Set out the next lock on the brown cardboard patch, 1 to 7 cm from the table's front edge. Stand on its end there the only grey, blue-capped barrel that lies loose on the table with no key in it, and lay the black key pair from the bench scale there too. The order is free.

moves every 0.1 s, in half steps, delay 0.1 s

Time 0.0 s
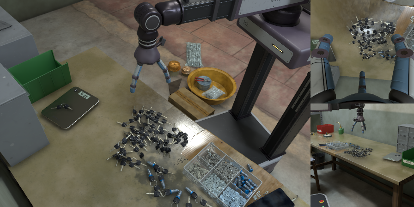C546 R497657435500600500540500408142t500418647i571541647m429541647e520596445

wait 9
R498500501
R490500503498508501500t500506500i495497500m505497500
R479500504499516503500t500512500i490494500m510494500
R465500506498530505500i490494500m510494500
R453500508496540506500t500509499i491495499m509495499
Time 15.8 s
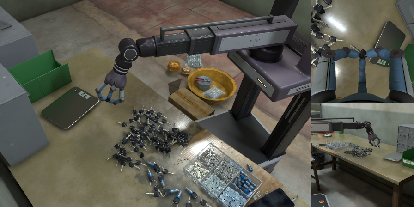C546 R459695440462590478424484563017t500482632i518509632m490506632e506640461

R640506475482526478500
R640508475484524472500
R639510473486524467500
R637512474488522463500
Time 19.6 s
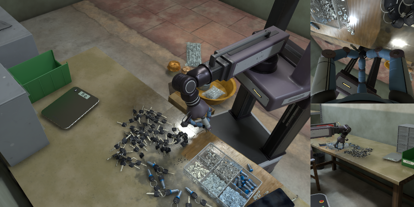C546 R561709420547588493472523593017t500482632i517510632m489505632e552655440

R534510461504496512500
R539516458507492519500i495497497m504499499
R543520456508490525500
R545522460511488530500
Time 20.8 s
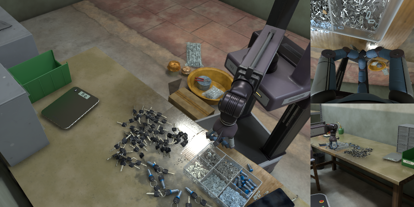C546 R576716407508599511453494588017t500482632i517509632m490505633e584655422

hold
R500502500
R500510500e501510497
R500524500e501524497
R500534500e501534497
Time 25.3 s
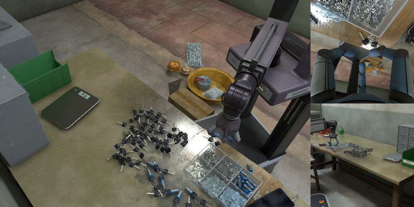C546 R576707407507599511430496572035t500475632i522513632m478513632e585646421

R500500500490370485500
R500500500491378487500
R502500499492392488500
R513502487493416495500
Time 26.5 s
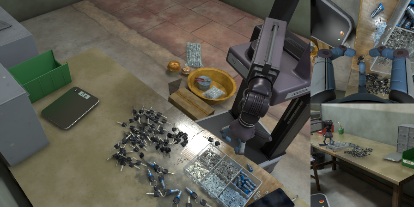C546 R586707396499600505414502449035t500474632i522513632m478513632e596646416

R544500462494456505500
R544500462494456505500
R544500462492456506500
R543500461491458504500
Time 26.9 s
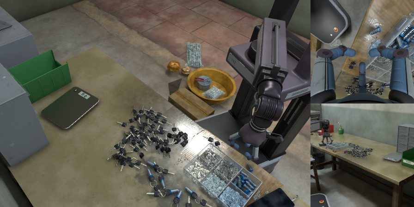C546 R593707389495600501430497429035t500474632i522513632m478513632e603646413

R543498461491458504500
R537498466493464504500
R529498472496470504500
R518498482
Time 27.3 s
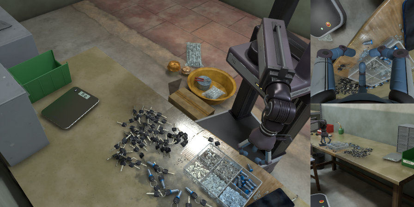C546 R600707383493600495447492415035t500474632i522513632m478513632e610646411

hold
hold
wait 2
R500506500
R500518500e498518501
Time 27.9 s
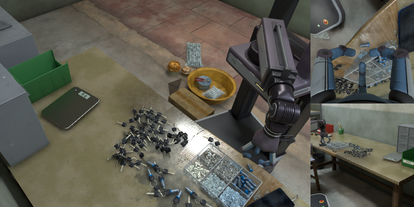C546 R602707381492599494452491413035t500474632i522513632m478513632e612646410

R500536500e498536501
R500554500e498548501
R500566500e498556501
R500568500e498560501
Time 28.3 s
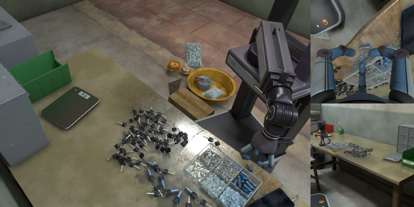C546 R602711381492600494452491413035t500474632i522513632m478513632e612650410

R500562500e501560502
R500546500e501548502
hold
hold
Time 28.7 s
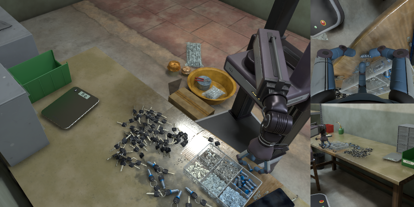C546 R602721381492600494452491413035t500474632i522513632m478513632e612660410

hold
hold
Rt500505500i496498500m504498500
hold
Ri496498500m504498500
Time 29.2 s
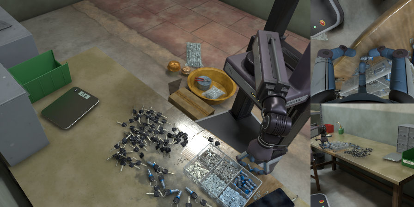C546 R602722381492600494452491413032t500477632i521512632m479512632e612661410

Rt500503500i496497500m504497500
Rt500503500i496497500m504497500
Rm504497500
Rt500503500i496498500m504498500
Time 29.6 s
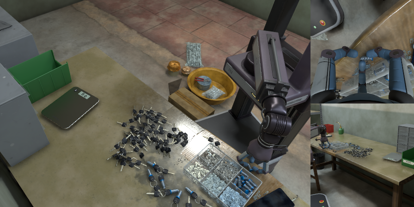C546 R602722381492600494452491413023t500480632i517510632m483510632e612661410

Rt500503500i496498500m504498500
Rt500504500i496498500m504498500
Rt500504500i496498500m504498500
Rt500504500i499500500m501500500
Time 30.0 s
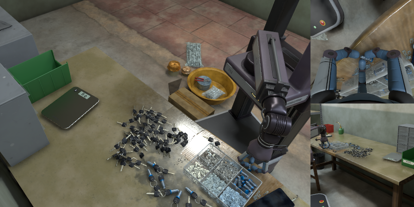C546 R602722381492600494452491413014t500485632i513507633m487507633e612661410

Rt500504500i500500499m500500499
Rt500504500i500501499
Rt500504500
Rt500500499i497499499m503499499
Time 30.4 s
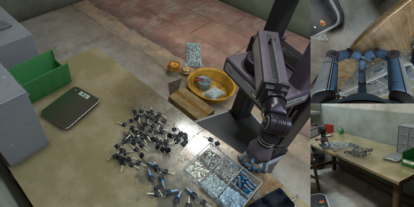C546 R602722381492600494452491413011t500489633i513507633m487507633e612661410

Rt500500499i495497498m505498498
Ri496498498m504498498
hold
hold
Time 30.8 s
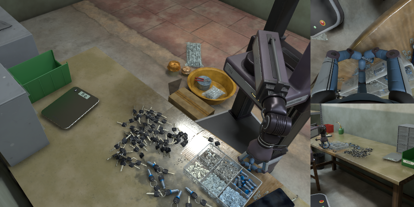C546 R602722381492600494452491413009t500490632i512506633m488506633e612661410

R501496502
R501484502m504499498e499484503
R500466500i496499498e499466503
R500448500e500452500
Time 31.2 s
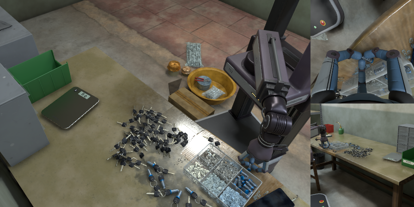C546 R602721381492600494452491413009t500490632i512506633m488506633e612661410

R498436501e501444502
R498436501e501440502
R500446500t500501499e498446501
R500464500e500464500
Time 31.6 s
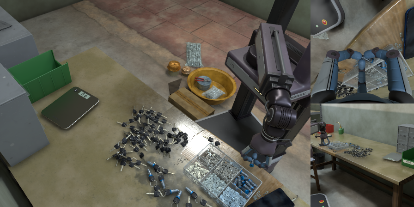C546 R602713381492599494452491413009t500490632i512506633m488506633e612652410

Rm505499497
hold
Ri496499497
hold
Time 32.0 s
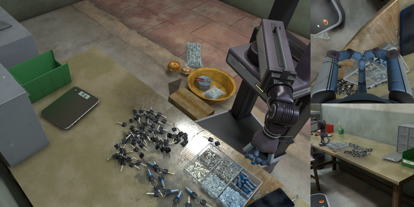C546 R602709381492600494452491413009t500490631i512506633m488506632e612647410

Ri495499497
hold
R500500500500492500500
R500500500503472501500
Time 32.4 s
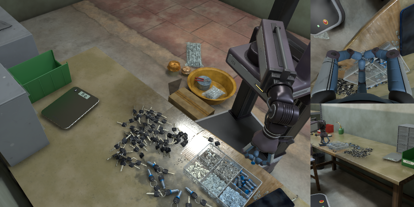C546 R602709381492600494452491413009t500490631i512506632m488506632e612647410

R500500500504444503500
R500500500507412505500
R500500500508386507500
R500500500511372508500
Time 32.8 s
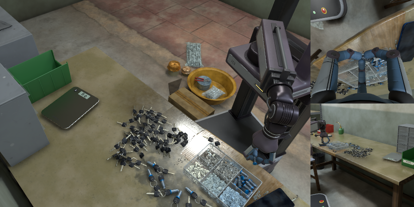C546 R602709381493600494483493402009t500490631i512506632m488506632e612647410

R500500500511372508500
R500500500509382509500
R500498500510402511500
R502496499515428517500
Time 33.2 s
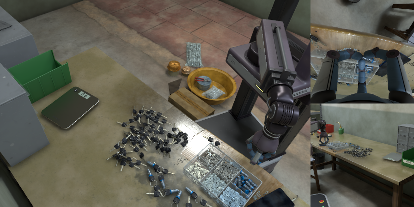C546 R602709381492600494550499414009t500490631i512506632m488506632e612647410

R502494499519450524500
R501490497520462530500
R504486498519468533500
R504482498520470535500m506499497
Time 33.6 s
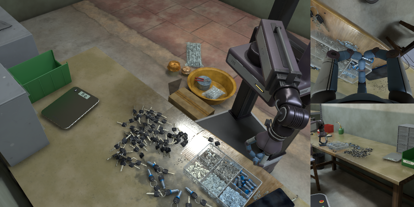C546 R602708381480598500573515433009t500490631i512506632m488506632e616647407

R504476498521472537500
R502472499521472537500
R502468499519474538500
R502462499520474539500
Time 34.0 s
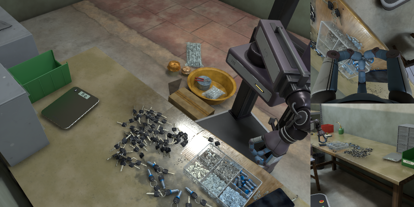C546 R602704381460592506578537449009t500490631i512506632m488506632e626647403

R504456500520476539500
R504452500521476541500
R504446500519478542500
R502440499517480543500
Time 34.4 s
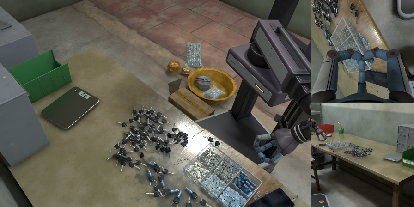C546 R601696381440580508573559465009t500490631i512506632m488506632e635647401

R502436499517482543500
R502430499518486545500
R503424501516488546500
R502418499514490547500
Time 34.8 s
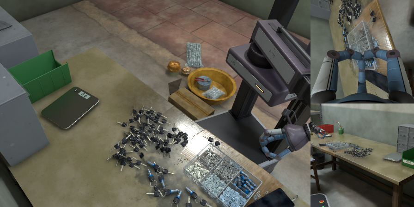C546 R601687381424564509561576477009t500490631i512506632m488506632e644647401

R503414501515494548500
R502410499515496548500
R502412499513500545500t500500501
R502424499511502539500
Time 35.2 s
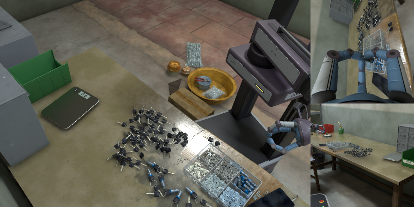C546 R601671381408538510537592488009t500490631i512506632m488506632e651647400

R500442500508504530500
R500464500504502518500
Rt500500499
hold
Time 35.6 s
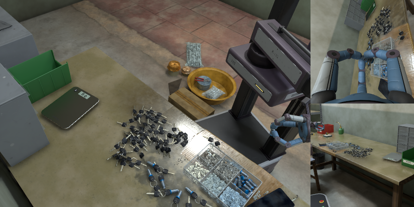C546 R601662381404523512522597492009t500490632i512506632m488506632e654647398

hold
Rt500501499m504499498
hold
R500504500
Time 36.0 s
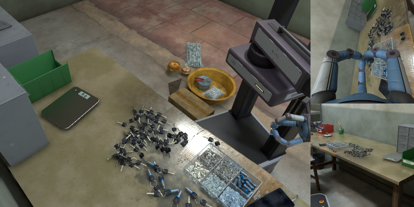C546 R601661381403522512522597492009t500490631i512506632m488506632e655647398

R500514500e500514500
R500526500e500526500
R500540500e500540500
R500554500e500550500
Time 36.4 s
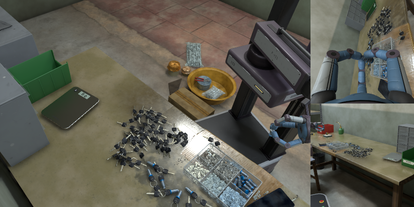C546 R601663381403523512522597492009t500490631i512506632m488506632e655649398

R500566500e498556501
R500574500e498560501
R498570501e498560501
R498568501e498560501
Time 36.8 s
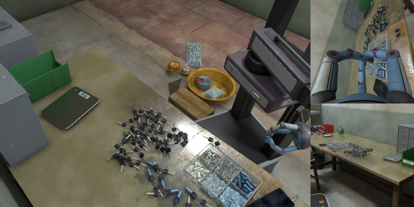C546 R601674381404524512523597491009t500490631i512506632m488506632e655658398

R500564500e500560500
R500566500e500560500
R500566500e500560500
R500564500e500560500
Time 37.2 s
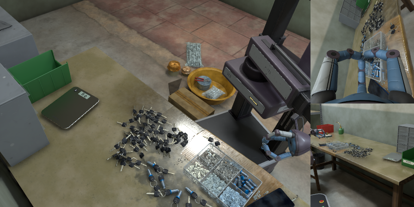C546 R601683381404524512523597491009t500490631i512506632m488506632e654668398

R500564500e500560500
R500564500e500560500
R500566500e500560500
R500566500e500560500
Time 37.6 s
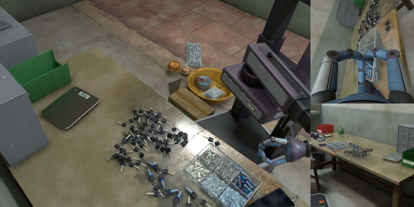C546 R601694381404524512523597491009t500490631i512506632m488506632e654678398

R500566500e500560500
R500564500e500560500
R500564500e500560500
R500560500e500560500
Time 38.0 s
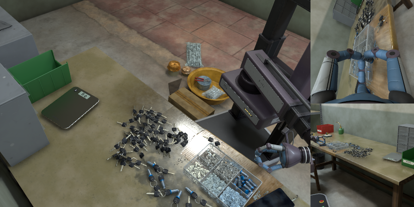C546 R601704381404524512523597491009t500490631i512506632m488506632e654688398

R500552500e502560499
R500538500e502546499
R500524500e500528500
hold
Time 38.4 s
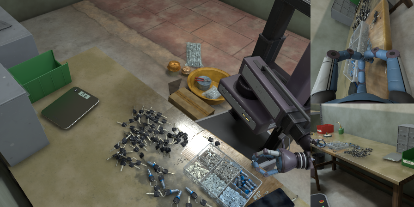C546 R601712381403523512522597492009t500490631i512506632m488506632e655697398

Rm505499497
hold
hold
hold
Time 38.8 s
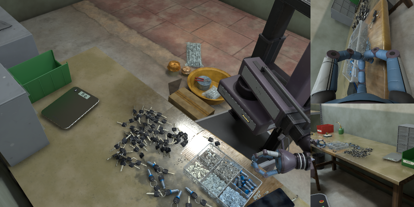C546 R601713381403522512522597492009t500490631i512506632m488506632e655699398

R500508500e500508500
R500518500e500518500
R500522500e500522500
hold
hold
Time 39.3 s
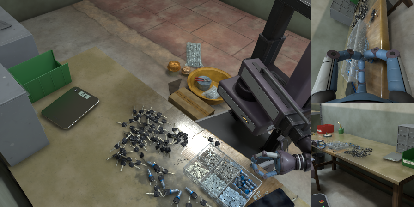C546 R601715381403523512522597492009t500490631i512506632m488506632e655701398

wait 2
Ri497499498m503500498
Ri499500500m501500500
Rt500499500i501500500m499500500
Rt500498500i502501500m499501500
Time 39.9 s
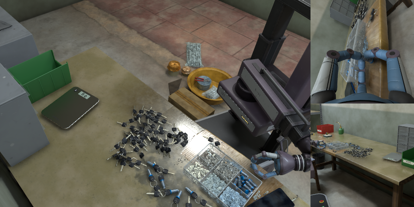C546 R601716381403522512522597492009t500490631i512506632m488506632e655702398

Rt500497500m498501500
Rt500497500i503502500m497502500
Rt500494501i503503500m497503500
Rt500494501
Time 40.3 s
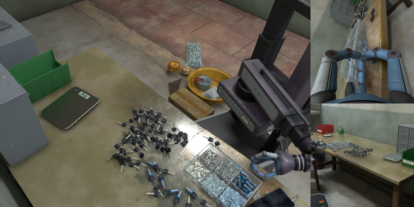C546 R601716381403523512522597492013t500487631i514507632m486507632e655702398

hold
hold
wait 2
R500498500
R500488500e500490500
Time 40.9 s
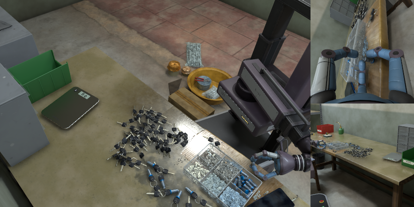C546 R601716381403523512522597492021t500481632i517509632m484509632e655702398

R500472500e500472500
R498452501e500456500
R498436501e500446500
R498428501e500442500
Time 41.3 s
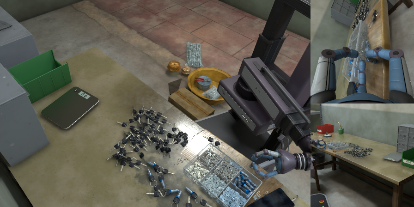C546 R601713381403522512521597492021t500481632i517509632m484509632e655698398

R500428500e502440499
R500432500e502440499
R500434500e502440499
R500442500e500440500
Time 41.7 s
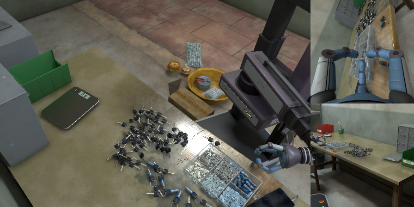C546 R601701381403521512520598492021t500481632i517509632m484509632e655688398

R500456500e498448501
R500474500
hold
hold
